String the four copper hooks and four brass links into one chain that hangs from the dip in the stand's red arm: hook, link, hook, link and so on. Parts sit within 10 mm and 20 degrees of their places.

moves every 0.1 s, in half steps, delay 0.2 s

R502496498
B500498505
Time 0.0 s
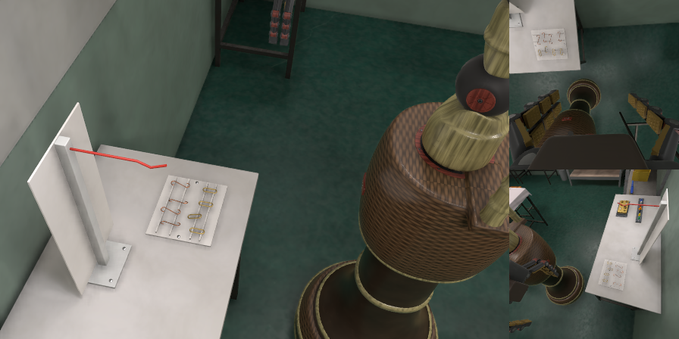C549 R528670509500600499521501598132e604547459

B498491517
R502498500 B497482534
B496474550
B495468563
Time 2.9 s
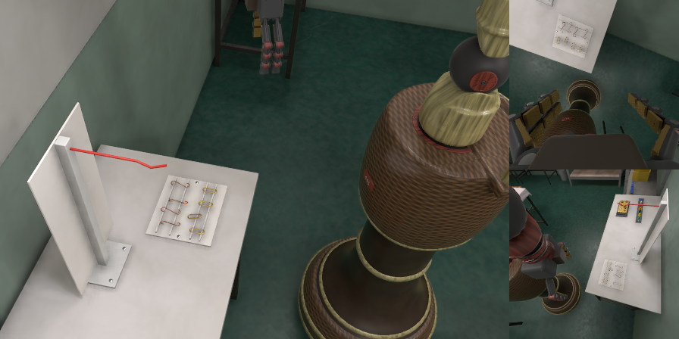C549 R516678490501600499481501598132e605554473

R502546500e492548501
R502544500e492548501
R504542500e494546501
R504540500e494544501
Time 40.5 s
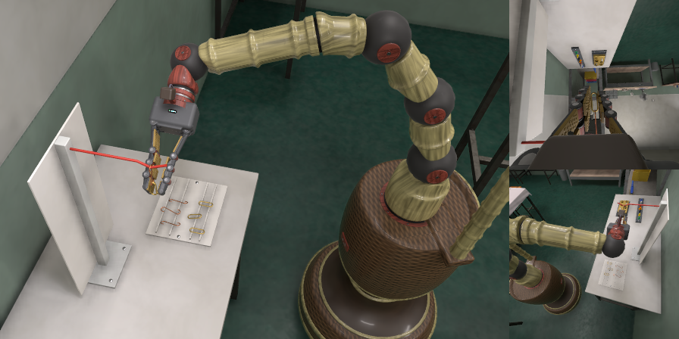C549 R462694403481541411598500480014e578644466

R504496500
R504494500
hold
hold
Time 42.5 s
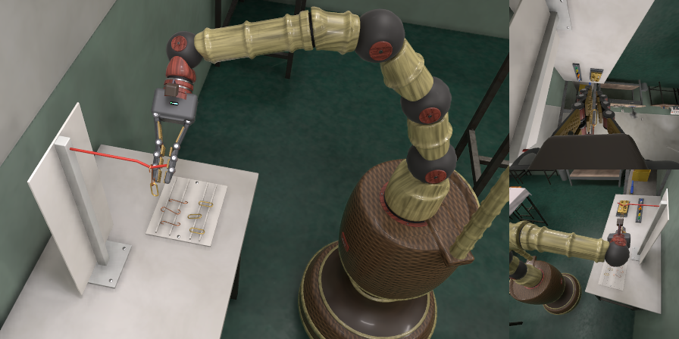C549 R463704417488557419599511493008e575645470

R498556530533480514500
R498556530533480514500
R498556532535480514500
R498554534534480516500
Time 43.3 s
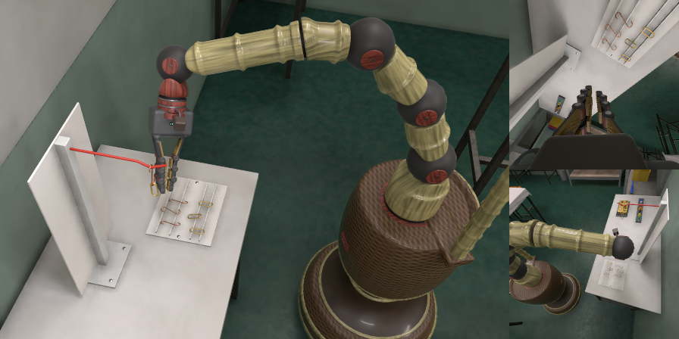C549 R461728430492586450592526530008e571648466

R498556532532480516500
R498554532534480516500
R498554532534480516500
R496554532535480514500
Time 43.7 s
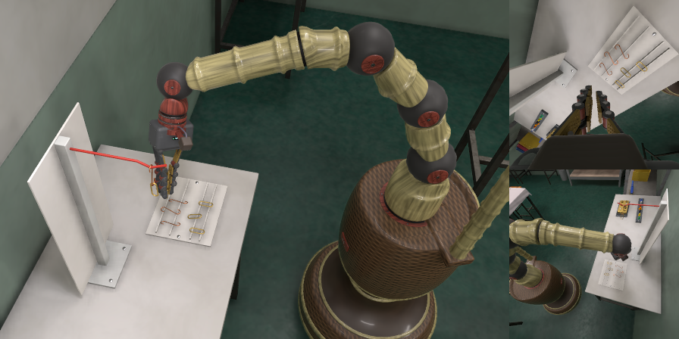C549 R460740436489594469584526548008e571649463

R496554532533480514500
R498554530533480514500
R499552526532482516500
R499552522530482516500
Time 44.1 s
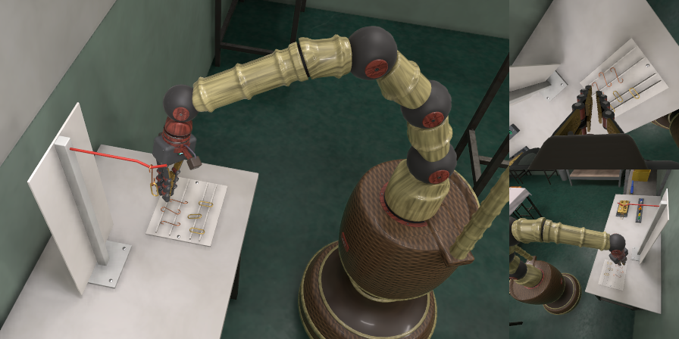C549 R459752443482598489573521565008e571650460

R498548514529484514500
R501546510527484511500
R501540504523486511500
R502530502515490508500
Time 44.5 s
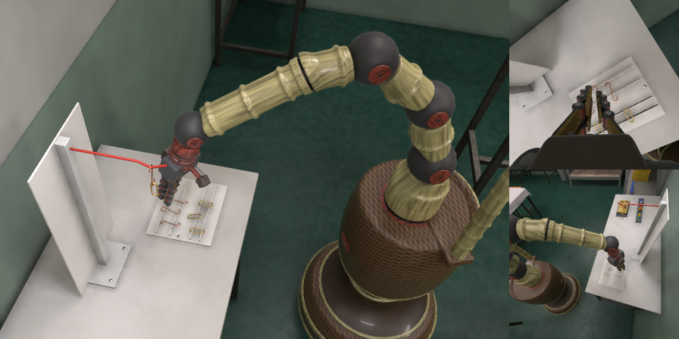C549 R458763447473596507562512578008e572651457

R502516500509494505500
hold
R502500500502500502500
hold
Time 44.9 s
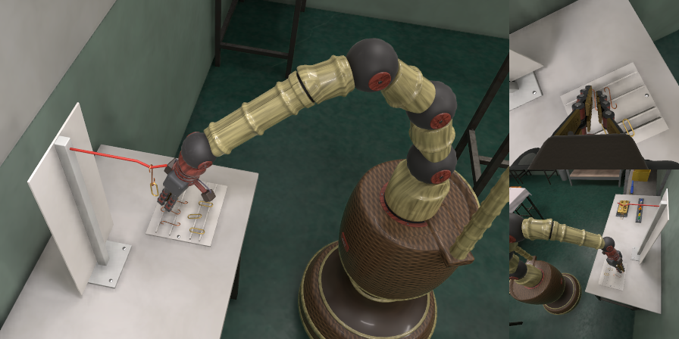C549 R458770447467593516555505583008e571652454

hold
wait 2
R501496504
hold
R501496504
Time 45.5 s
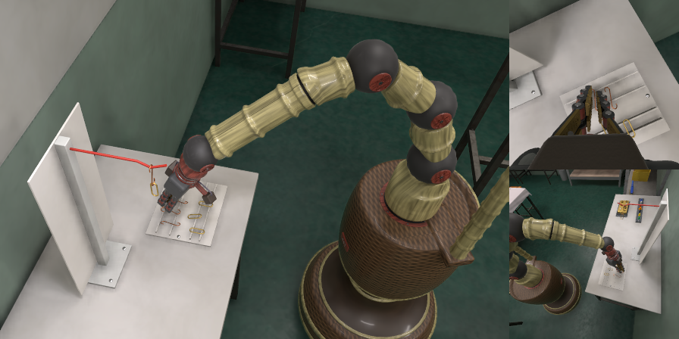C549 R458770447466592517555505583008e571652454

hold
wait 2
R500500502
R500504502500498500500
R500510502
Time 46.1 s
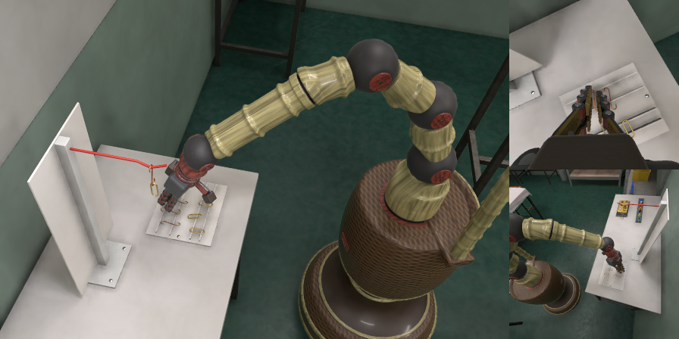C549 R458770448466592517555505583008e572652454

R502514500498498500500
R502518500
R502516502
R502512502
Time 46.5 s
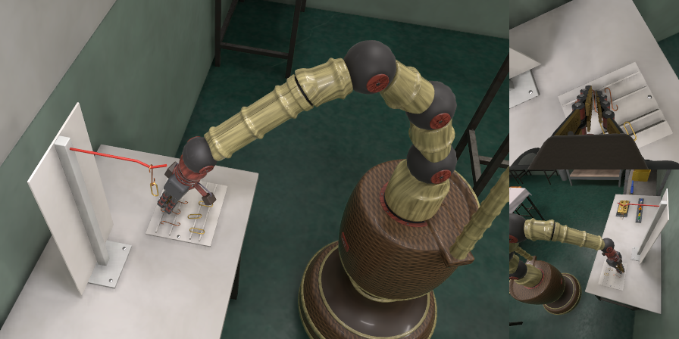C549 R458773448466593516554505584008e571653454

R502506502
hold
hold
R502500500500500500492
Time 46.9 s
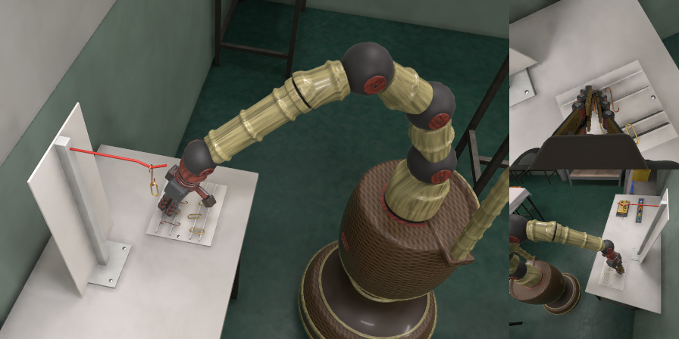C549 R458775448466593516554506584008e569654454

hold
hold
hold
hold
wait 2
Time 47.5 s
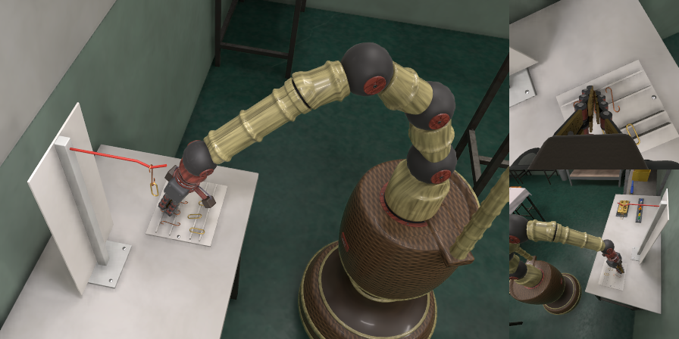C549 R458775447466593516554506584002e569654454

hold
R501496504
R501488504
R502476502
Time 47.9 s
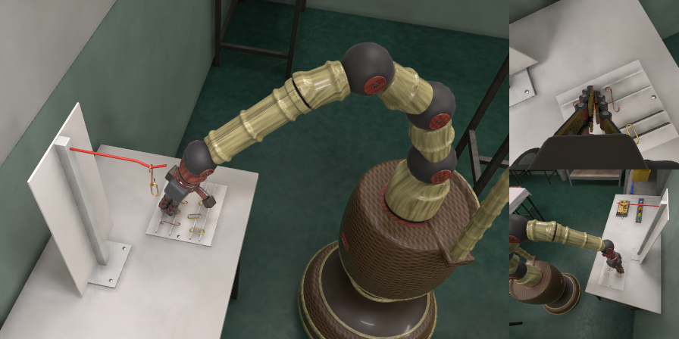C549 R458775447466593516554506584001e569654454

R502462498502496500500
R504454497504492500500
R505454493508486499500
R505458491514480500500
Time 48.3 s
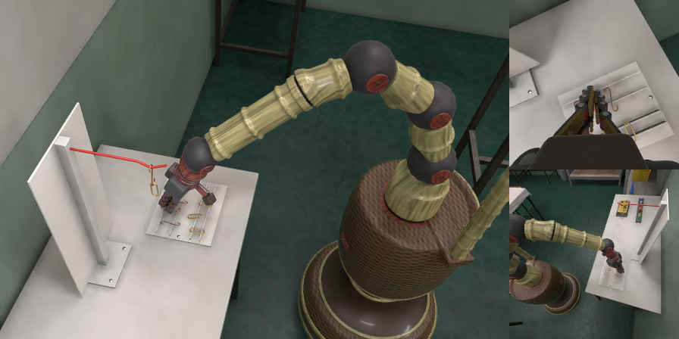C549 R458772448466593516553505584000e571653454

R506464487518472500500
R508468483520466500500
R510468481520464498500
R510466483520466498500
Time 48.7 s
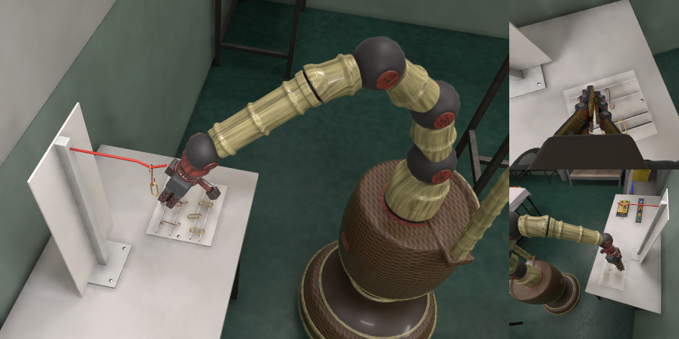C549 R459764445463591519541497591000e575650453

R508466483520466500500
R508468483520466500500
R510468483522466499500
R510468481522466499500
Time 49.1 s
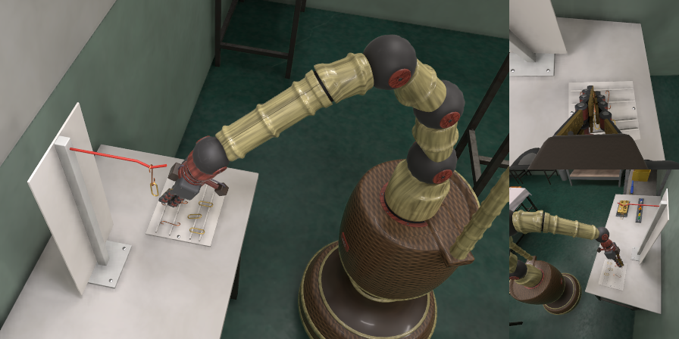C549 R461758441459588522518484597000e579647451

R508468481522466499500
R508468481522466499500
R510466483522466499500
R510468483522466501500
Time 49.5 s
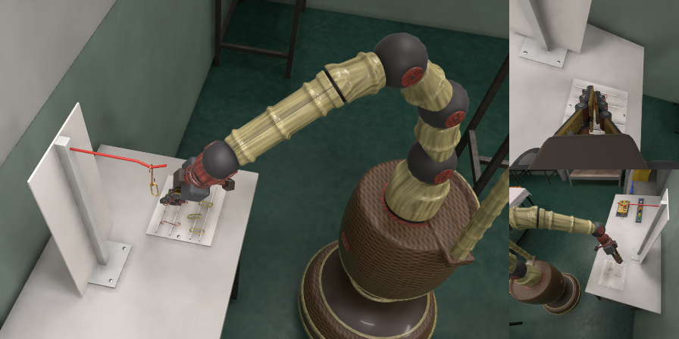C549 R462752437453585525494469595000e584645450

R508466483522466501500
R508468481524468499500
R508468483524468499500
R508468481524468501500
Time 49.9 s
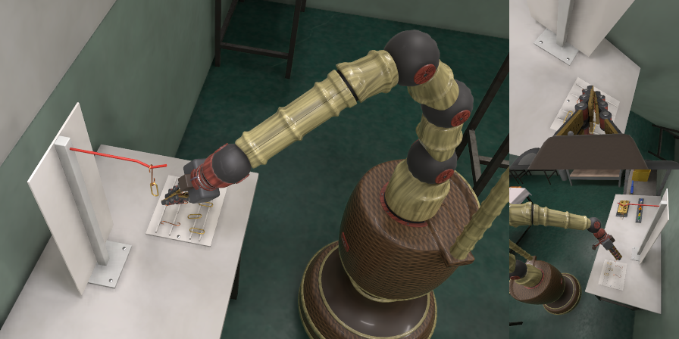C549 R464746433447581526472454585000e588642449

R510464483524468501500
R510466483526468499500
R508466481526468499500
R508468481526470501500
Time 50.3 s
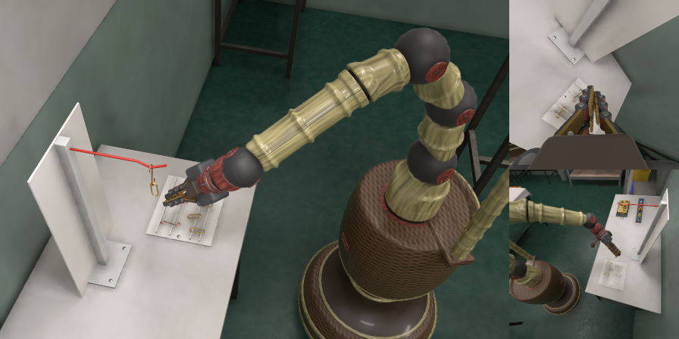C549 R465740429441576527455441567000e593640448

R508466481526470501500
R510468481526470499500
R508466483526470499500
R508466483526470501500
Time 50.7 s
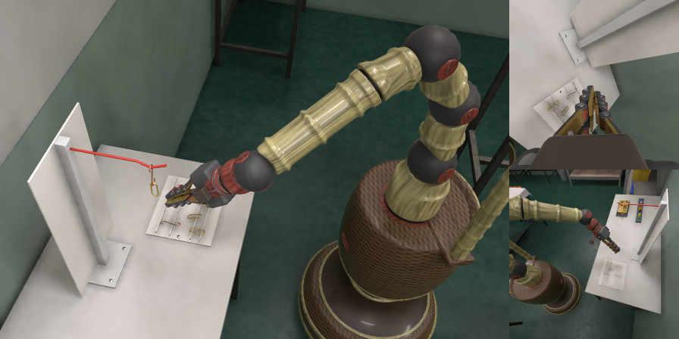C549 R467734425435571528442431543000e597639448

R510466481528470501500
R510468481528470501500
R510468481528472501500
R508466481528472501500
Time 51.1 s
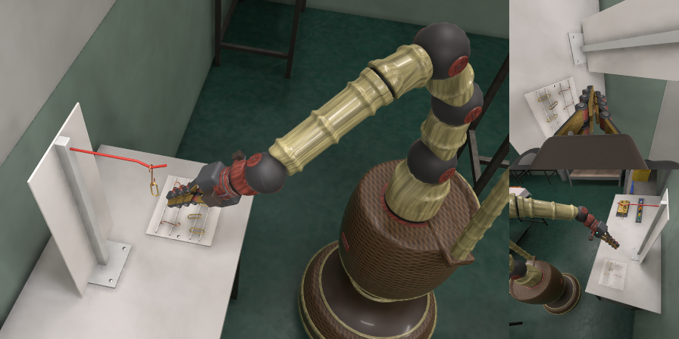C549 R468728421430566526436425517000e601637448

R510466483530472502500
R508466483530472502500
R510466481530472504500
R508466481530472504500
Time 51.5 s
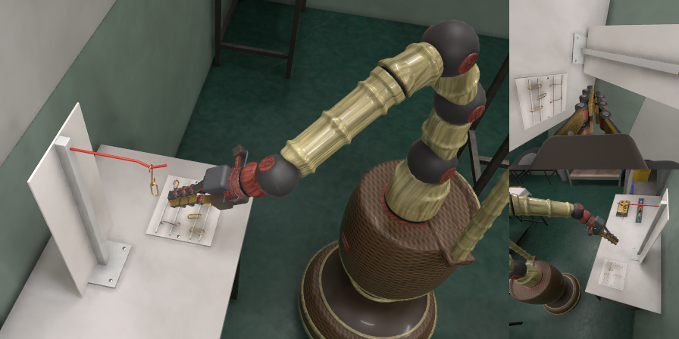C549 R470722417424560524436424488000e605635449

R510466481530474504500
R508466481530474504500
R508466481532474504500
R506466483532474504500
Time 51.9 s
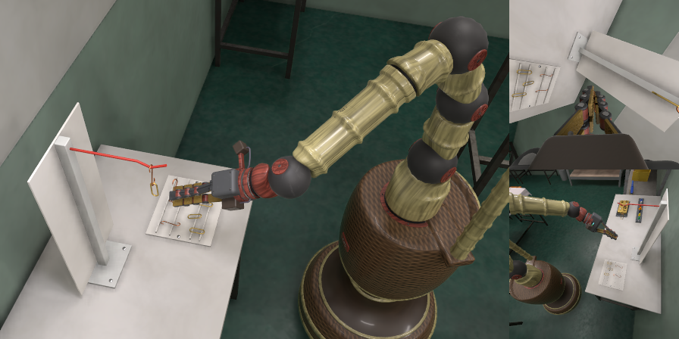C549 R471716412418554521442428460000e608634449

R502468484532474504500
R496470483532474504500
R490472483532476506500
R484474484532476506500
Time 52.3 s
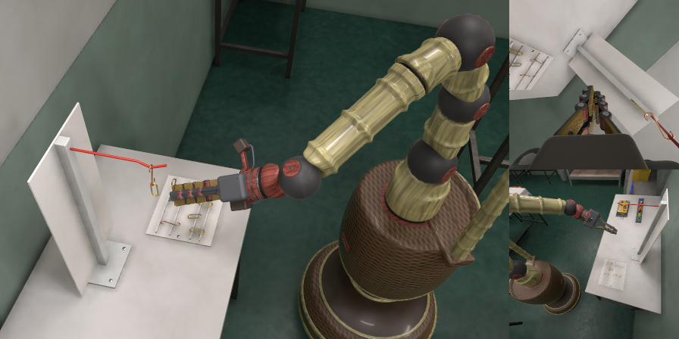C549 R472710408414547517454439436000e611633450

R480476485530478506500
R479476487528478505500
R485480490522484505500
R491486495514490504500
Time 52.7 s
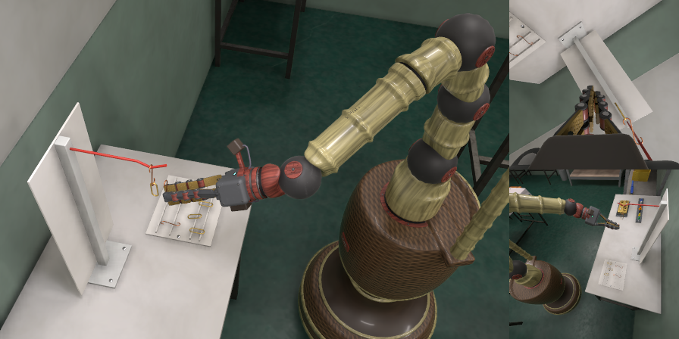C549 R469705404410541512468454417000e611633450

R496492500508494503500
hold
hold
hold
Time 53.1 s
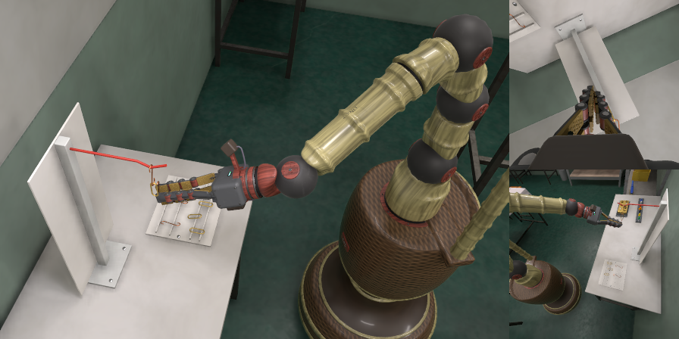C549 R466703402408538509476464410000e610633450

R502496500
R502494496
R503494492
R503494490
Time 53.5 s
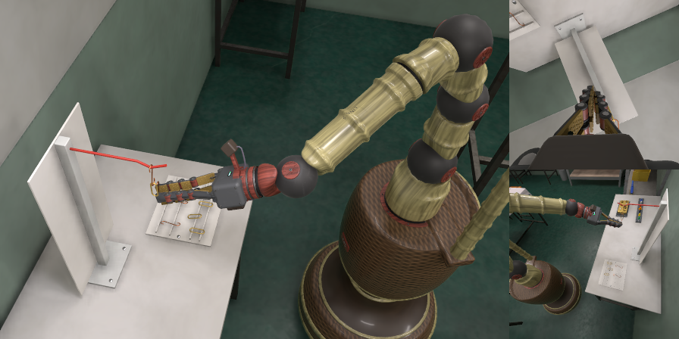C549 R466703402408538509477464410000e610633450

R501494490
R501494490
R501494492
R499496492
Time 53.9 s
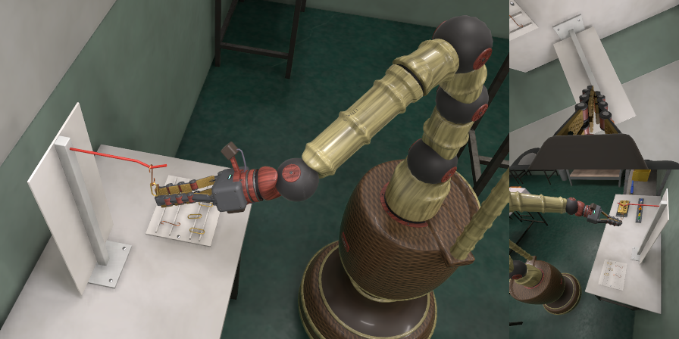C549 R466702400408538509477464410000e610633449

R499498492
R499504494
R500506498
R502506500
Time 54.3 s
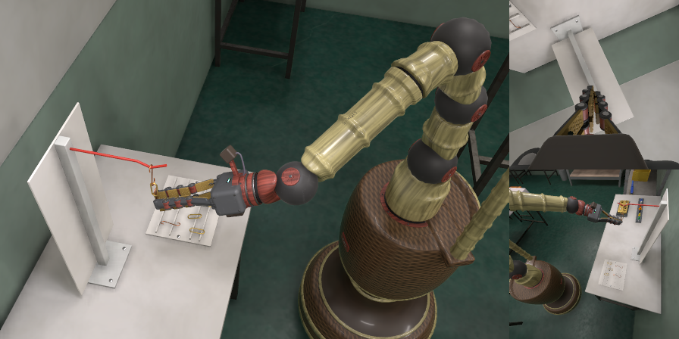C549 R466702398408538509477464410000e609634448

R502506500
R502506502
R502504502
R502502502
